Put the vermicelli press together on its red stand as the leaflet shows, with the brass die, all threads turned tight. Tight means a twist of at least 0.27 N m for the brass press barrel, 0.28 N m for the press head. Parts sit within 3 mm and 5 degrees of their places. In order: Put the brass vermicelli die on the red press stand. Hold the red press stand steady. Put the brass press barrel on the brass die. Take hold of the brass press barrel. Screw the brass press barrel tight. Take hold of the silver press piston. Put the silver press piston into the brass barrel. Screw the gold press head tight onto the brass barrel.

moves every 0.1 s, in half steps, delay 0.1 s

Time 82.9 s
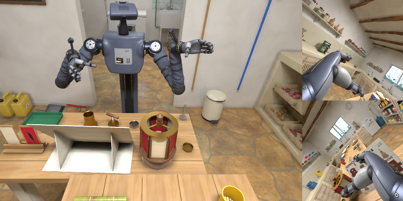C535 R416600456591509459458502409096t515488623i521606624m504606625r487607622l472604602e342660526 L553571459504504400410544498096t515512623i521394624m504394625r487393622l472396602e547659517

hold
R500496500 L500496500
R500486500e500486500 L500486500e500486500
R500474500e501474502 L500474500e501474502
R501462502e500462500 L501460502e500462500
R501452502e499454494 L499452503e501452493
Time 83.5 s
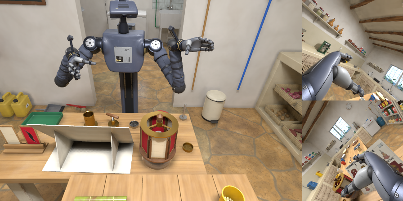C535 R416595456591509459458502409096t515488623i521606624m504606625r487607622l472604602e342655526 L553566459504504400410544498096t515512623i521394624m504394625r487393622l472396602e547654516

R500448500e499452492 L500448500e501448491
R499454498e500456496 L499454498e500454496
R500458500e500460500 L500460500e500460500
R501458502e500460500 L501460502e500460500
R501460502e499462503 L501460502e499462503
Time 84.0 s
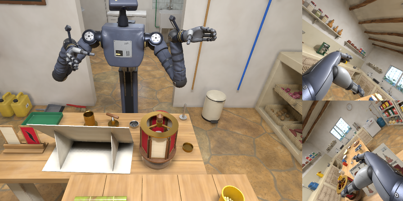C535 R416582456591509459458502409096t515488623i521606624m504606625r487607622l472604602e342643525 L553553459504504400410544498096t515512623i521394624m504394625r487393622l472396602e547641515

R500460500e499458503 L500458500e500458500
R500458500e500458500 L500458500e500458500
R500460500e500460500 L500460500e500460500
R500462500e501462502 L500462500e499462503
R500460500e501460502 L498460501e501460502
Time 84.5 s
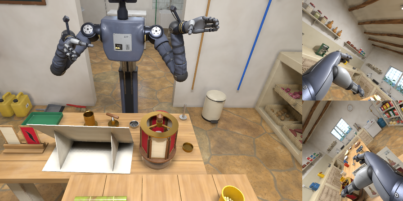C535 R416572456591509459458502409096t515488623i521606624m504606625r487607622l472604602e342632525 L553542458504504400410544498096t515512623i521394624m504394625r487393622l472396602e547630515

R498458501e500458500 L498458501e500458500
R498460501e501460502 L500460500e500460500
R500468500e499466509 L500468500e499468507
R500480500e500476511 L501480502e498480512
hold
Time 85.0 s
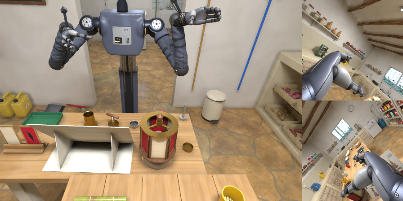C535 R416563456591509459458502409096t515488623i521606624m504606625r487607622l472604602e342622526 L553533459504504400410544498096t515512623i521394624m504394625r487393622l472396602e547621517

hold
L499500498
hold
hold
hold
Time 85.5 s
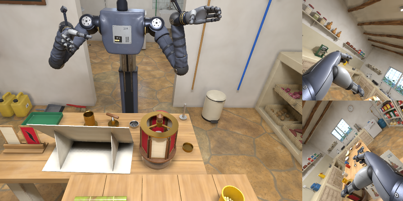C535 R416563456591509459458502409096t515488623i521606624m504606625r487607622l472604602e342622526 L553533458504504400410544498096t515512623i521394624m504394625r487393622l472396602e547621517

Li499500500m500513500r500505501
Li496500500m500539491r500528499l501515506
Li495500500m501557468r501560478l505546502
Li495500500m502547453r502559452l507563478
Lm502524459r504535447l506548454
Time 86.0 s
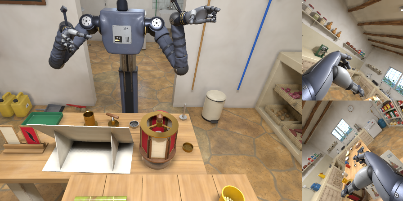C535 R416563456591509459458502409096t515488623i521606624m504606625r487607622l472604602e342622526 L553533459504504400410544498074t515512623i516395624m505451596r488451601l475441604e547621517

R501500502 Ll503520458
Ll501502479
Lr500500498l500498494
L502504499t500497501i500507502r500500499l501499496
L501530493503500501500t500489502i500510502
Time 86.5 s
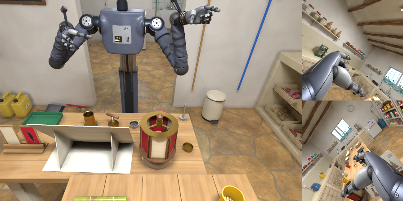C535 R416563456591509459458502409096t515488623i521606624m504606625r487607622l472604602e342622526 L553534459504504400410544498070t515512623i515396624m506457574r490460567l478461561e547622517

L501562487505500502500t500489501i500509501
L503592481507500506500t500489500i500505500e475564558
L503612477510498509500t500497500i500504500e471568569
L502620475515498509500i500501500e467562571
L502622473517500510500t500495501i500507501m500500499r500500499e466552569
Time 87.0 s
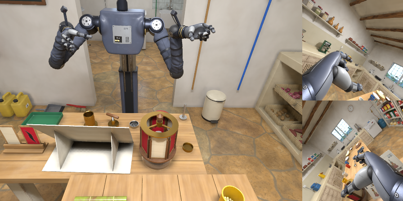C535 R416563456591509459458502409096t515488623i521606624m504606625r487607622l472604602e342622526 L554559453504513401408539501053t515500625i515407626m506457574r490460566l479461559e540637532

L504622472520500511500t500499500i500502500m500499500r500500501e468542563
L504622472522500510500t500495500i500506500m500500499r500500499e471534556
L504622474524500511500t500486500i501514500m500500497r500500497l500500498e475526548
L504622474525502513500t499500500i500501500m500500501r500499500l500500501e480520539
L504620472525502513500t500504499i500494499m500500501r500500501l500500501e484516533
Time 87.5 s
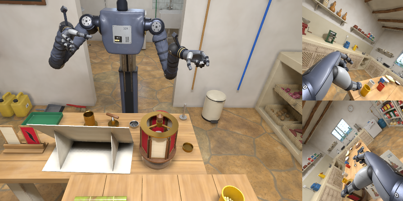C535 R416563456591509459458502409096t515488623i521606624m504606625r487607622l472604602e342622526 L555592446501533406404528508036t515489625i516419626m506457572r490460564l479461558e533646547

L504620472526502511500e489510526
L504620472526504511500e492506521
L504622472526504511500e495504515
L504620472528504510500e499502509
L505620472528506510500e501500502
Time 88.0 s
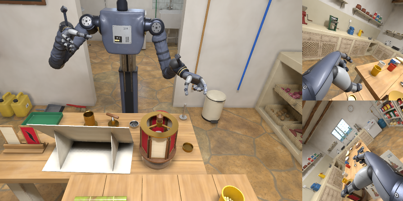C535 R416563456591509459458502409096t515488623i521606624m504606625r487607622l472604602e342622526 L555626439494554416403515517050t515498624i515409625m506457574r490460566l479461560e531648552

L505620472525506509500e501500497
L504622472523506508500e499500494
L504622472522506506500e500498489
L504620472522504506500e499496483
L504614474518504506500
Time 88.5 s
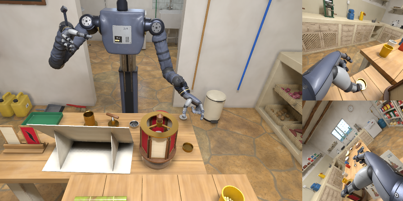C535 R416563456591509459458502409096t515488623i521606624m504606625r487607622l472604602e342622526 L556660432486571431403504524050t515498624i515409625m506457574r490460566l479461560e531647550

L503604477512504503500
L501586482510504502500
L501562487507502501500
L501532493
L499510498
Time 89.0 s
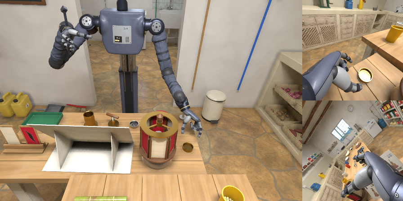C535 R416563456591509459458502409096t515488623i521606624m504606625r487607622l472604602e342622526 L557680428482576437404500527050t515498624i515409625m506457574r490460566l479461560e529647545

hold
hold
L492514477
L485530454
L483538449
L486538458
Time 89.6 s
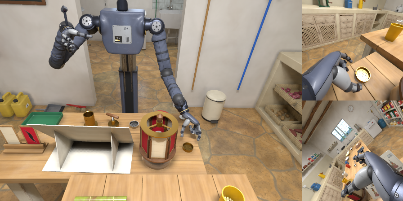C535 R416563456591509459458502409096t515488623i521606624m504606625r487607622l472604602e342622526 L555684421482576437404500527050t515498624i515409625m506457574r490460566l479461560e525645537

L491532469
R501498502 L496522480
L496512491
Lt500494500i500507500
Lt500487500i500514500
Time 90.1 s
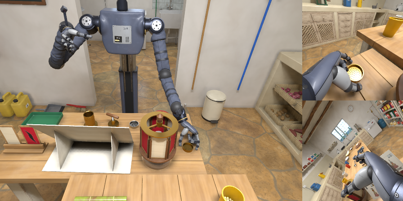C535 R416562456591509459458502409096t515488623i521606624m504606625r487607622l472604602e342622526 L553691415483576437404500527050t515498624i515409625m506457574r490460566l479461560e523643531

Lt500487500i500514500
Lt500497500i500503500
Lt500494500i500506500m500500498r500500499l500500499
Lt501488499i501511499m500500497r500500497l501500497
Lt501486499i501514499m500500497
Lt501484498i501515498m500500497r500500497
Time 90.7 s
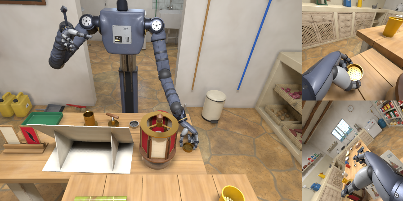C535 R416563456591509459458502409096t515488623i521606624m504606625r487607622l472604602e342622526 L553691415483576437404500527035t515488624i515420625m506457571r490460563l479461557e523643531

Lm500500497r500500497l501500497
L500496500m500500497
L501474502m500500497r500500497e511500506
L501450502i502515498m500500497r500500497l500500498e516502513
L495430515500504500500e520506526
L489420535500508500500m500500497r500499498l500500498
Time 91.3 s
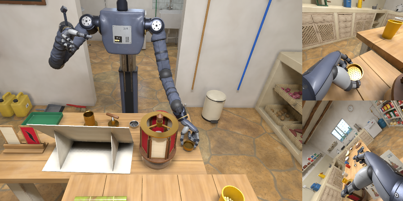C535 R416563456591509459458502409096t515488623i521606624m504606625r487607622l472604602e342622526 L553684416483576437404500527034t515488624i515420625m506456566r490460559l479461554e525644534

L481416562500516500500
L473418585500522500500
L470422598500528500500m500499498r499499499l500499499e557506599
L466426599498534501500e568492599
L458434600500540500500e572480598
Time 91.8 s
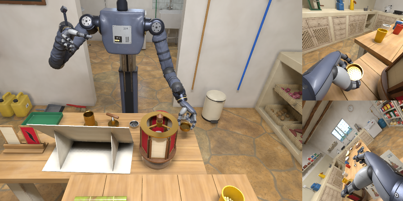C535 R416563456591509459458502409096t515488623i521606624m504606625r487607622l472604602e342622526 L546663436472576441410501544035t515488624i515420625m506456563r490459557l479460552e537646557

L448444598500542500500m500499500r500499499l500499499e567472596
L443466591501536502500e548472588
L444486583501528502500
L451502564500518500500
L465508545500512500500
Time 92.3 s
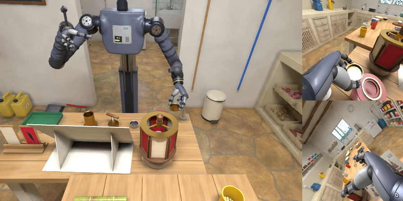C535 R416562456591509459458502409096t515488623i521606624m504606625r487607622l472604602e342622526 L532653460456576452427500569035t515488624i515420625m506455563r490458556l478459551e547641578

L482506523
hold
L500500500
hold
L497500497
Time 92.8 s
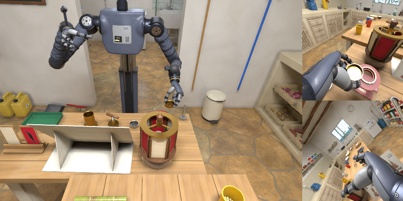C535 R416563456591509459458502409096t515488623i521606624m504606625r487607622l472604602e342622526 L528654464454576454430500571035t515488624i515420625m506455563r490458556l478459551e547640581

L480506483
L461512464
L450514454
L453518455
L465524469
